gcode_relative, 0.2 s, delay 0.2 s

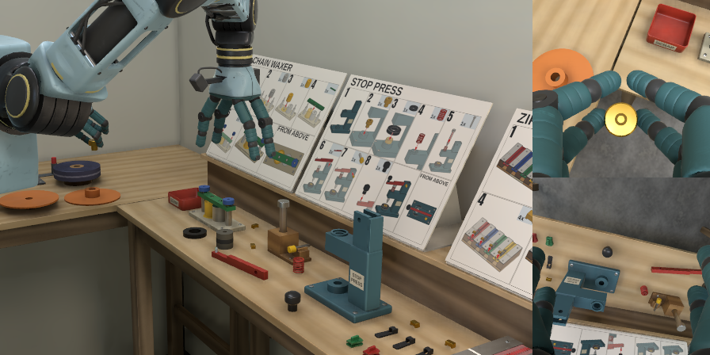R 396 -272 1127, 0 0 -100, 0 100 0, 112, tips 19 -66 131, 19 66 131, -19 66 131, -19 -66 131. L 577 407 1004, 68 7 -73, 10 -99 0, 3, tips 19 12 128, 19 -8 127, -19 -19 131, -19 19 131. Base. Camera -501 -1211 1432, 69 67 -27, 70 -72 1

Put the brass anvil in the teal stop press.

T1 G91 G1 X-2.6 Y1.6 Z1.2 A-0.1 B-0.1 C0.0 S111.7
T2 G91 G1 X-2.3 Y1.4 Z0.7 A-0.1 B-0.2 C0.0 S2.9
M100 (base) 17.1 -10.3 -1.3
